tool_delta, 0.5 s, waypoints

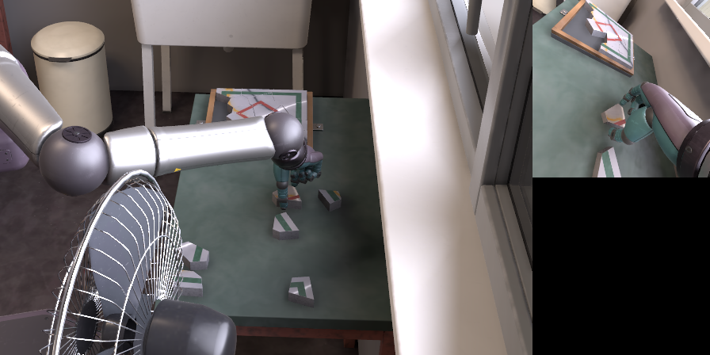R 53 1028 1316, 0 100 1, 31 -1 95, 36, tips 15 12 124, 15 82 125, 6 44 74, -10 40 66, -22 39 59. Base. Camera 1052, 1 60 80, 100 -1 0

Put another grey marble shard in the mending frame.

R500500502499500499490t500505500i500496500m500500500r500501499l500500500 B500500500
